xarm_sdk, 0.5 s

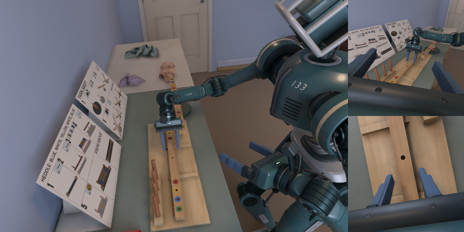R 519 -128 59, 0 46 -89, 100 1 1, 49. L 337 208 308, 54 -84 -7, -82 -51 -25, 110. Base. Camera 519 696 786, -3 -82 -57, -99 9 -8
right.set_servo_cartesian([519.1, -128.3, 58.6, 179.5, -27.4, 90.9])
right.set_gripper_position(378)
left.set_servo_cartesian([337.4, 207.6, 308.5, -105.8, -75.1, -131.9])
left.set_gripper_position(850)
base.move(0.0, 0.0, 0.0)

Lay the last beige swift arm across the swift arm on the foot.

right.set_servo_cartesian([518.6, -121.2, 40.6, 179.6, -26.9, 90.9])
left.set_servo_cartesian([337.5, 207.6, 308.6, -105.8, -75.1, -131.9])
base.move(0.0, -0.1, 0.0)
